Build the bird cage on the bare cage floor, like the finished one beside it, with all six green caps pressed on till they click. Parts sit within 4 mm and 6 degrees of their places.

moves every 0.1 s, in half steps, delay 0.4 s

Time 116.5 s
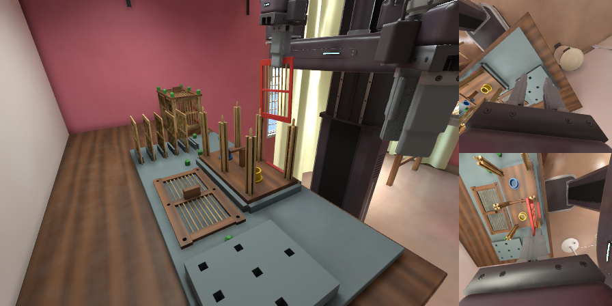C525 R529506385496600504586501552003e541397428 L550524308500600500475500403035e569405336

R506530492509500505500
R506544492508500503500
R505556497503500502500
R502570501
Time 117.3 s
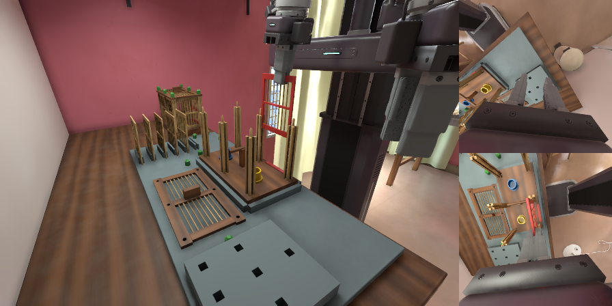C525 R530514382493599510586501552003e541403418 L551524308500600500475500403035e569405336

R500550503
R500526503
hold
hold
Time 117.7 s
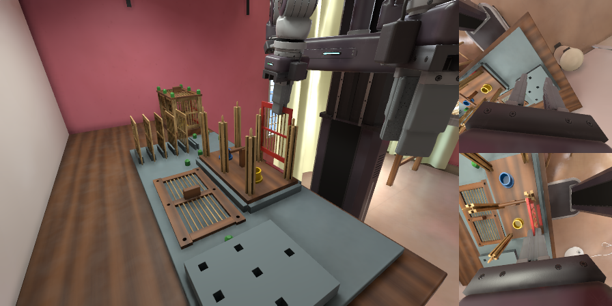C525 R530533382493599511586501552003e540416407 L550524308500600500475500403035e569405336

hold
R502498501500500500521
hold
hold
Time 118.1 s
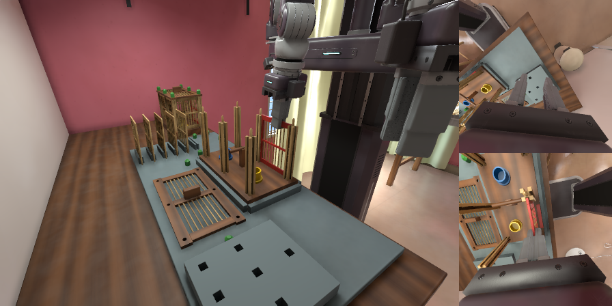C525 R531542382493599510586501552003e539421403 L550524308500600500475500403035e569405336

hold
R500496503
R502482501
R502468501
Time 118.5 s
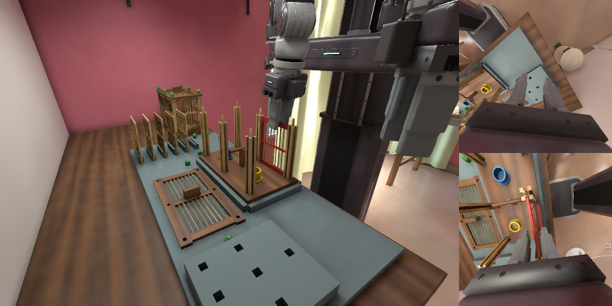C525 R531542382493599510586501552024e539421403 L550524308500600500475500403035e569405336

R496458505
R486456512
R460464535
R435478553
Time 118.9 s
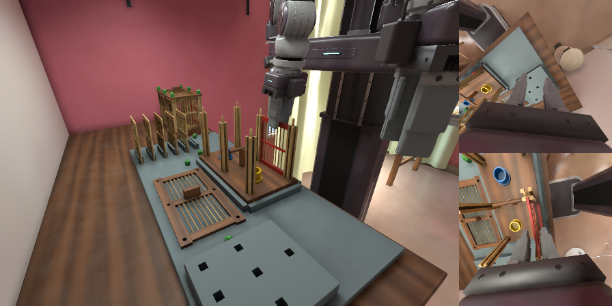C525 R531541382493599510586501552024e539420404 L550524308500600500475500403035e569405336

R421486565499500502500
R414492570
R414498570500500503500
R414502570501500506500
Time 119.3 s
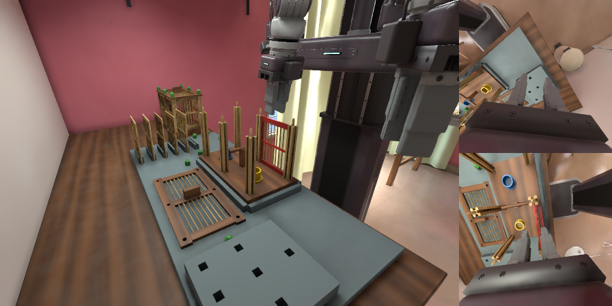C525 R528533384493599509585501552024e537413410 L551524308500600500475500403035e569405336

R414504572
R416508571
R413510571500500503500
R411510570
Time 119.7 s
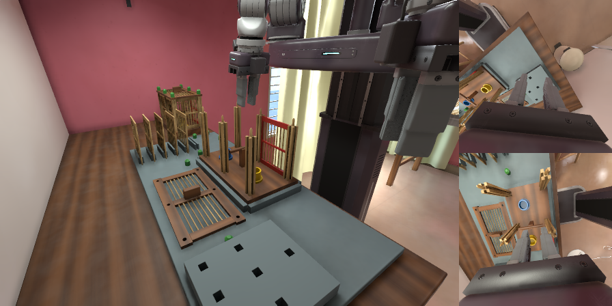C525 R510530397493599509586502552024e526409418 L550524308500600500475500403035e569405336

R412512568499500504500
R412516568
R414518570
R412520568
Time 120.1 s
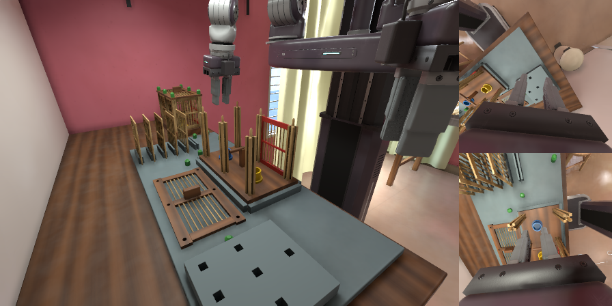C525 R491532412491599509585503552024e513411427 L551524308500600500475500403035e569405336

R417522567499500504500
R426520558
R448520540
R471522523
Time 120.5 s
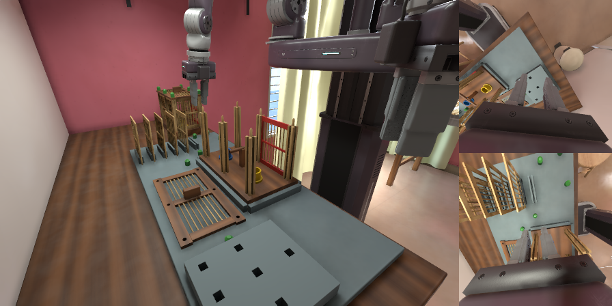C525 R470536429490599508585505552024e499414436 L550524308500600500475500403035e569405336

R490518510
R498510503
R500504500
hold
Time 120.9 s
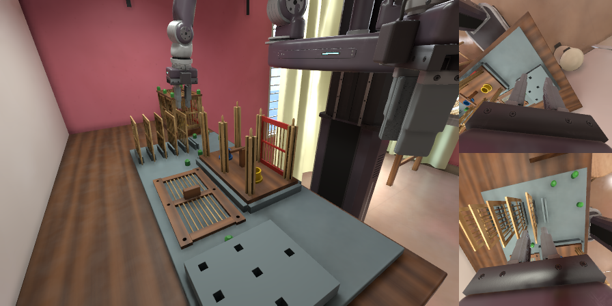C525 R455540440489599507585506552024e489420444 L550524308500600500475500403035e569405336

hold
hold
hold
hold
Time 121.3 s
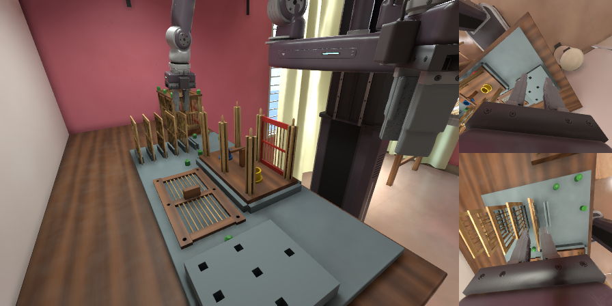C525 R453544442488599507585506552024e487423445 L550524308500600500475500403035e569405336

hold
R503498500
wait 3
R502510501502502501500
R499522502
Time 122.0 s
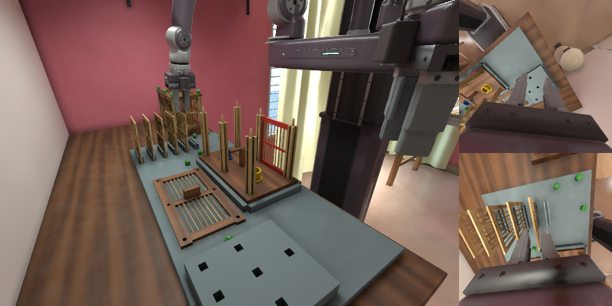C525 R453544442488599508585506552024e487423445 L550524308500600500475500403035e569405336

R499526502
R500524503
R500516503
R500506503
R502502501
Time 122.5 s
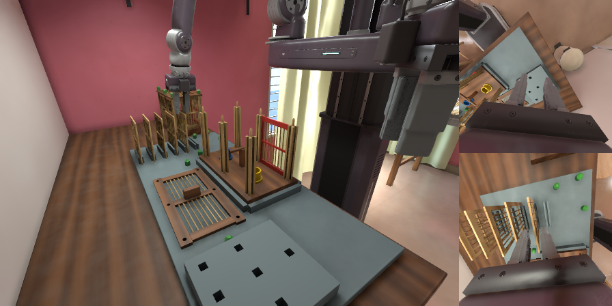C525 R453546442488599508586506551024e486426444 L550524308500600500475500403035e569405336

hold
hold
R502498501500500500476
hold
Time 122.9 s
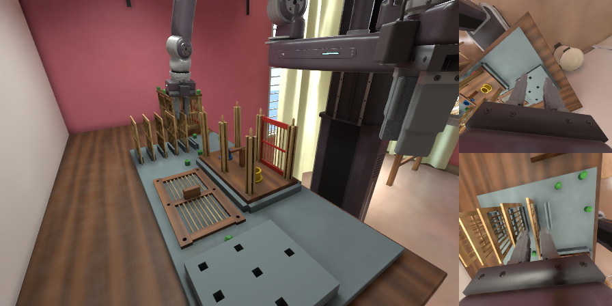C525 R452550442488599508586506551024e485429444 L550524308500600500475500403035e569405336

hold
hold
hold
hold
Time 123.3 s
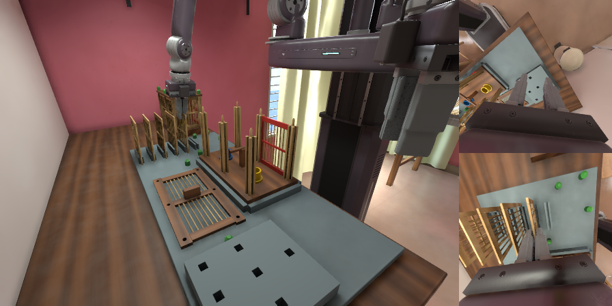C525 R452551442488599508586506551003e485429444 L550524308500600500475500403035e569405336

R502486501
R503468502
R503450502
R506438499
R514424486
R522414469
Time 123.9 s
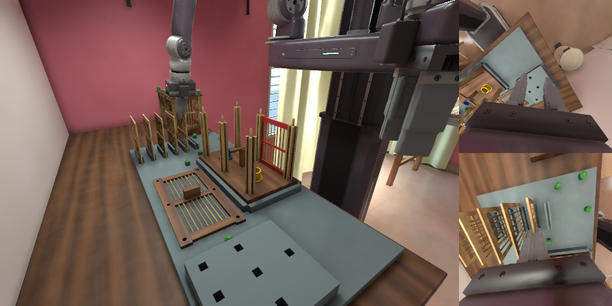C525 R452550442488599508586506551003e485428444 L550524308500600500475500403035e569405336

R528410461500500497500
R531410458
R531410458498500496500
R531410458
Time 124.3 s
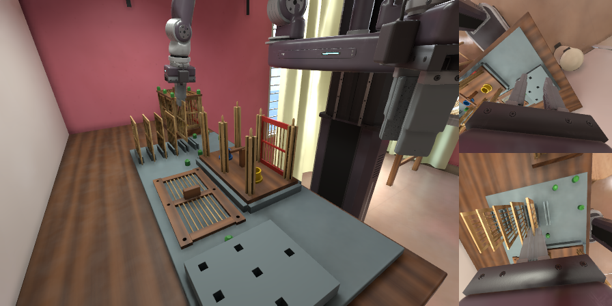C525 R454536441487599508586507551003e491417444 L550524308500600500475500403035e569405336

R532410456
R534416453498500496500
R539426441
R548442430498500496500
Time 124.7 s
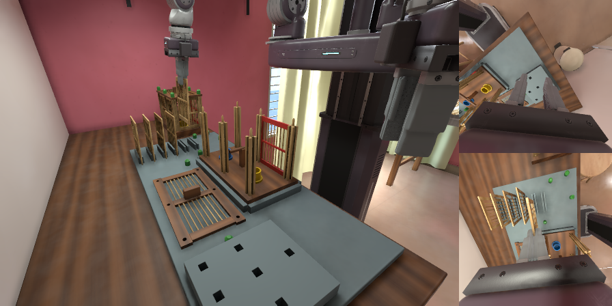C525 R460517432488599508586506551003e504403443 L550524308500600500475500403035e569405336

R552464421498500496500
R556482417498498496500
R558492414498500496500
R560496415497500495500
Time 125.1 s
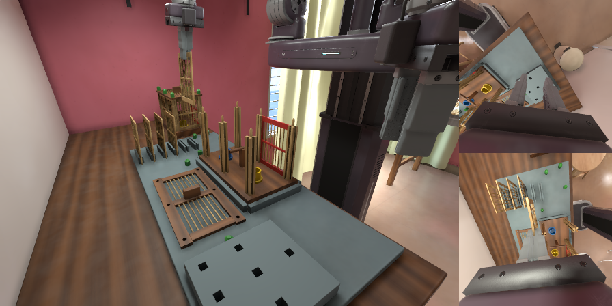C525 R467499421489599507586505551003e517394442 L550524308500600500475500403035e569405336

R558498414
R558498414497500498500
R560498412497500495500
R558498414
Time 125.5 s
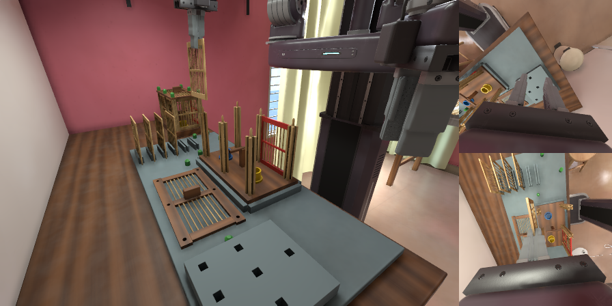C525 R479493403491599507586504551003e524393437 L550524308500600500475500403035e569405336

R554498423497500498500
R549500432497500498500
R532506456
R515514481
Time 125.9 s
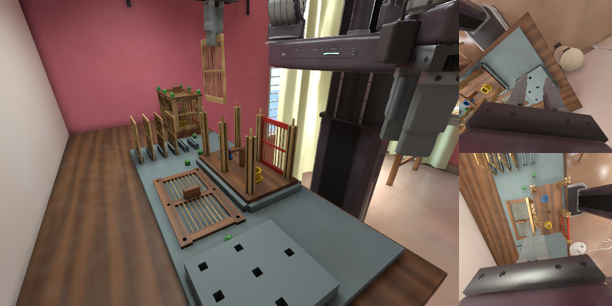C525 R492493384494600506586502551003e527395428 L550524308500600500475500403035e569405336

R504514495498500499500
R502510501
R502504501
hold
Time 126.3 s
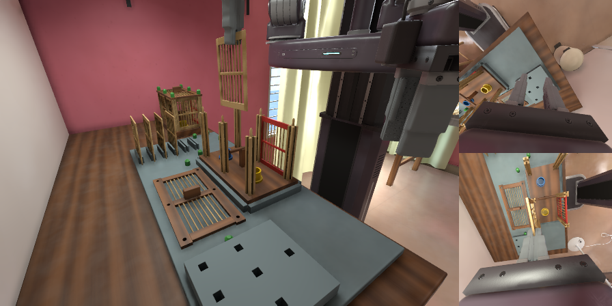C525 R502493369495600505586502551003e529399420 L551524308500600500475500403035e569405336

hold
hold
hold
hold
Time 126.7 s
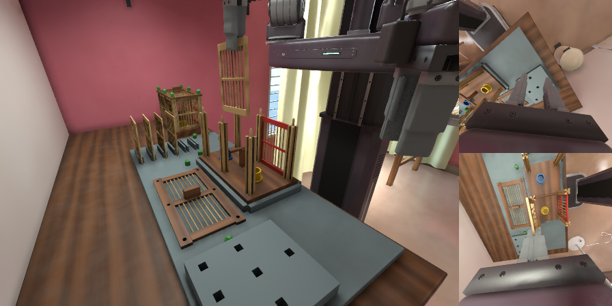C525 R502496368496600504586501551003e529400418 L550524308500600500475500403035e569405336

hold
R501498506
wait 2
R499498504
hold
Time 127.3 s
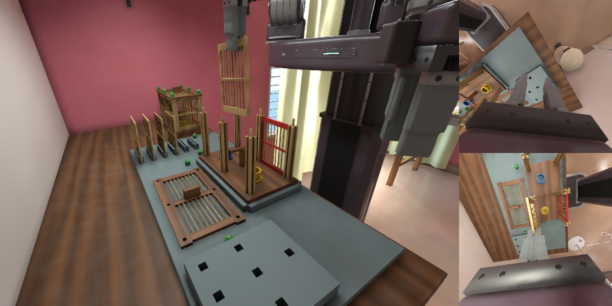C525 R502496368496600504586501551003e529400418 L550524308500600500475500403035e569405336

hold
hold
hold
hold
hold
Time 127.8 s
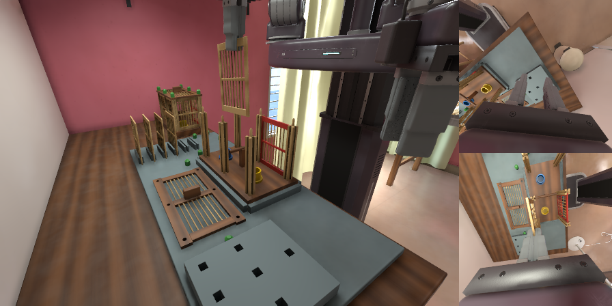C525 R502496369496600504586501551003e529400419 L550524308500600500475500403035e569405336

hold
R503510502
R503520502498500499500
R502522504
R500520503
R500520503
R500516503
R502512504
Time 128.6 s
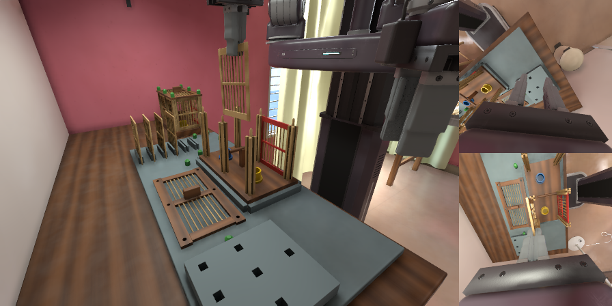C525 R503499369497600504586501551003e529400418 L551524308500600500475500403035e569405336

R500510503
R499506504
R499504507
R501506506
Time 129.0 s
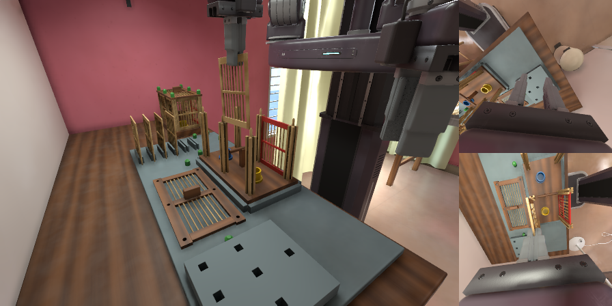C525 R502503369497600504586501551003e528402416 L550524308500600500475500403035e569405336

R500508503
R502508501502500501500
R503508500503500502500
R503506500
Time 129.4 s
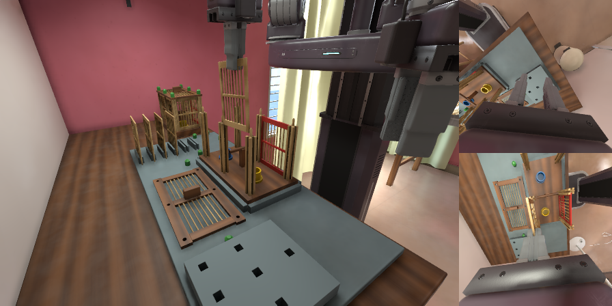C525 R502505369497600503586501551003e527403415 L550524308500600500475500403035e569405336

hold
R500498503
hold
R500500503
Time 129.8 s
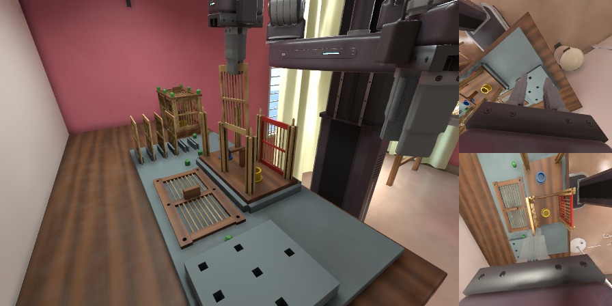C525 R503507369496600505586501551003e527404414 L550524308500600500475500403035e569405336

R504512498505500504500
R506528492509500505500
R506544492506500505500
R505558497503500502500
R502572501
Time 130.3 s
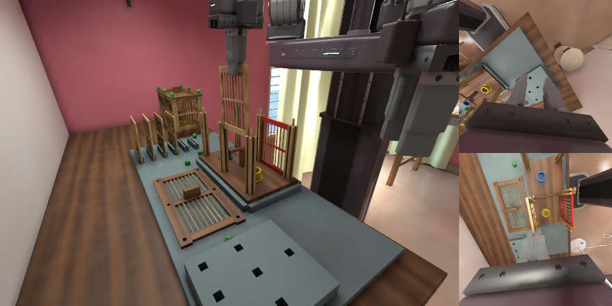C525 R503508368495600506586501551003e527405413 L550524308500600500475500403035e569405336

R500582503
R500586503
R502584504
R500568503
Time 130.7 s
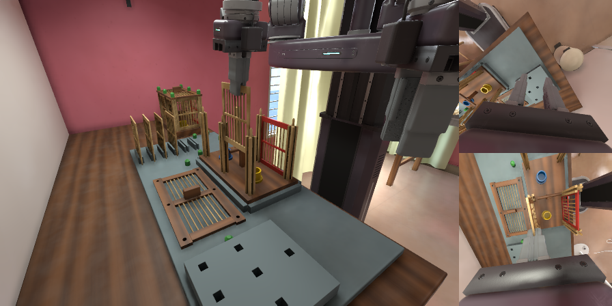C525 R504519366493599511586501551003e527411406 L551524308500600500475500403035e569405336

R500548503
R500526503
hold
hold
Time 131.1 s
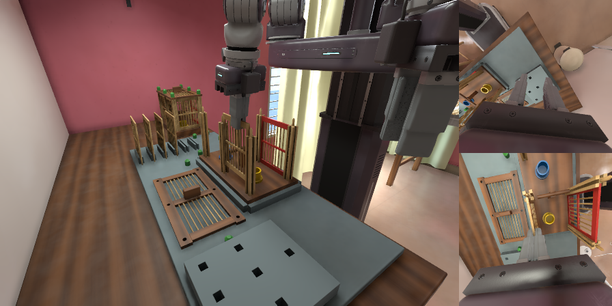C525 R504536366493599511586500551003e524423399 L550524308500600500475500403035e569405336

R500498503500500500521
hold
hold
hold
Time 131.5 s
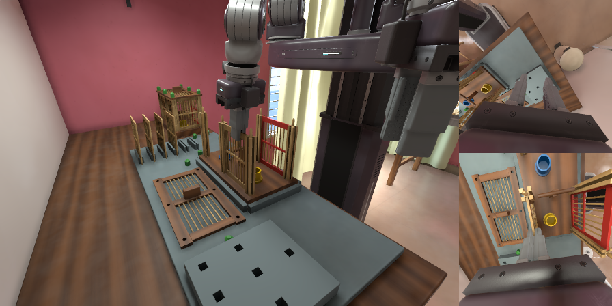C525 R504543366493599510586501551003e523428397 L551524308500600500475500403035e569405336

R502496501
R503484500
R503468500
R498456506
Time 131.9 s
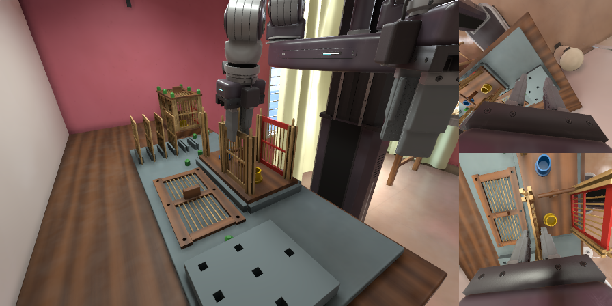C525 R504543366493599510586501551024e523428397 L550524308500600500475500403035e569405336

R490452515
R470460538497500500500
R450472563496500499500
R439478577496500499500
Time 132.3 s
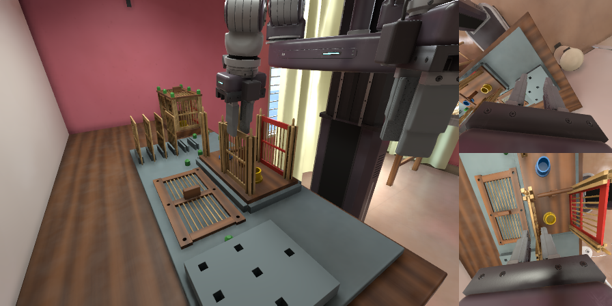C525 R504540366493599510586501551024e523426398 L550524308500600500475500403035e569405336

R434484583497500500500
R434492586497500500500
R433496585496500499500
R433500585
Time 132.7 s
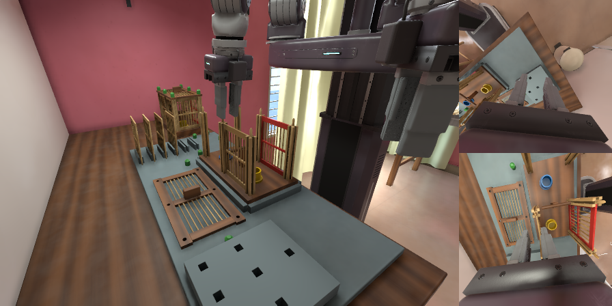C525 R496531375493599508586502551024e520418405 L551524308500600500475500403035e569405336

R433502585497500500500
R432506586497500500500
R431510583496500502500
R431516583496500502500
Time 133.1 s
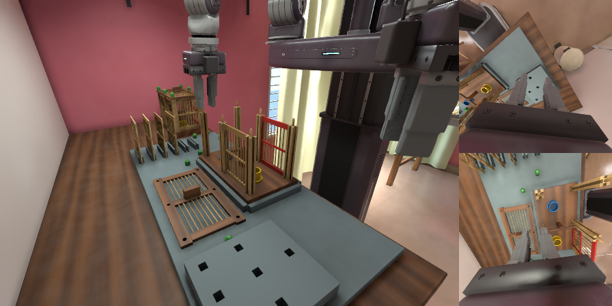C525 R481529393494600504586503551024e511413417 L550524308500600500475500403035e569405336

R434522583497500500500
R434528583497500500500
R435528579497500500500
R439528577497500500500
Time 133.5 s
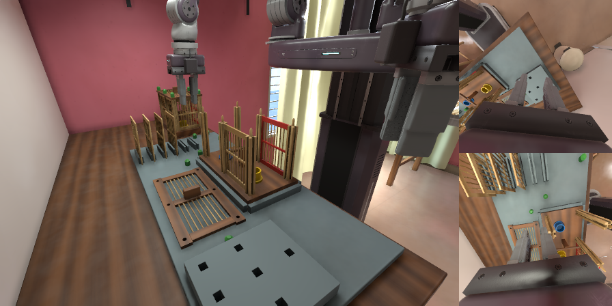C525 R466531411494600501586504551024e500413428 L550524308500600500475500403035e569405336

R444528570497500500500
R461528549
R481526523
R494518508500500503500
